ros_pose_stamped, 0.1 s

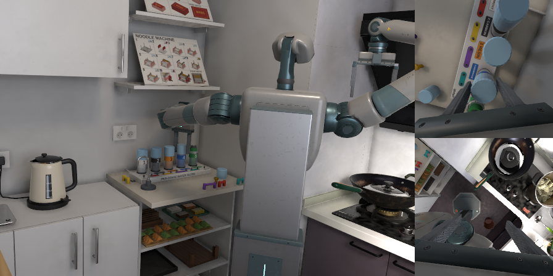R 176 -329 569, 0 0 -100, -13 -99 0, 128. L 684 577 130, 0 0 -100, 23 97 0, 70. Base. Camera -1409 -33 651, 96 21 -19, 23 -97 6
right_pose: {position: {x: 0.1759, y: -0.3290, z: 0.5687}, orientation: {x: 0.998, y: -0.065, z: -0.002, w: 0.001}}
right_gripper: {position: 0.1280}
left_pose: {position: {x: 0.6839, y: 0.5774, z: 0.1302}, orientation: {x: 0.115, y: 0.993, z: -0.001, w: 0.001}}
left_gripper: {position: 0.0705}
base: {forward: 0.0000, left: 0.0000, turn_left: 0.000}

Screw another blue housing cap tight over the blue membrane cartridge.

right_pose: {position: {x: 0.1758, y: -0.3291, z: 0.5686}, orientation: {x: 0.998, y: -0.065, z: -0.002, w: 0.001}}
left_pose: {position: {x: 0.6841, y: 0.5778, z: 0.1299}, orientation: {x: 0.218, y: 0.976, z: -0.002, w: 0.001}}
left_gripper: {position: 0.0554}
base: {forward: 0.0000, left: 0.0001, turn_left: 0.000}
